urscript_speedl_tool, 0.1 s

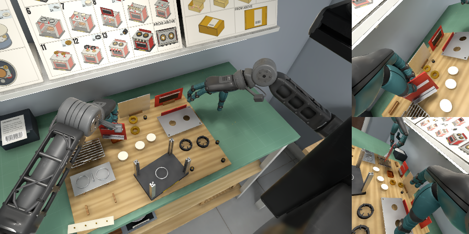R 157 601 538, -26 96 2, -96 -26 12, 96, tips 15 -12 123, 23 106 124, 6 106 125, -10 40 66. L -155 605 428, 1 100 7, -6 7 -100, 0, tips 15 -39 125, 24 -55 126, 6 -54 126, -10 -41 61. Base. Camera 798, 7 79 61, 100 -9 0

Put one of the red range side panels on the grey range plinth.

speedl(in_tool([0.000, 0.000, 0.000, 0.00, 0.00, 0.00]), a=5) # right
rq_move(0) # right
set_thumb([0.000, 0.000, 0.000]) # right
set_index([0.000, 0.000, 0.000]) # right
set_middle([0.000, 0.000, 0.000]) # right
set_ring([0.000, 0.000, 0.000]) # right
speedl(in_tool([0.191, -0.004, -0.051, 0.02, 0.06, 0.70]), a=5) # left
rq_move(255) # left
set_thumb([0.000, 0.000, 0.000]) # left
set_index([0.000, 0.000, 0.000]) # left
set_middle([0.000, 0.000, 0.000]) # left
set_ring([0.000, 0.000, 0.000]) # left
set_base([0.000, 0.000, 0.00])
